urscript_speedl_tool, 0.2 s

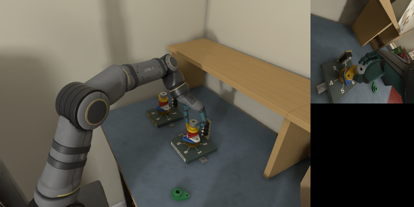R 113 462 570, 0 100 0, 81 1 -59, 34, tips 12 15 105, 20 62 105, 5 62 105. Base. Camera 584, -2 55 83, 100 4 0

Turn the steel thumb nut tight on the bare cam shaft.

speedl(in_tool([-0.003, -0.005, 0.003, 0.02, -0.02, -2.15]), a=5)
rq_move(141)
set_thumb([0.006, 0.008, 0.000])
set_index([0.000, 0.000, 0.000])
set_middle([0.000, -0.007, 0.000])
set_base([0.000, 0.000, 0.00])
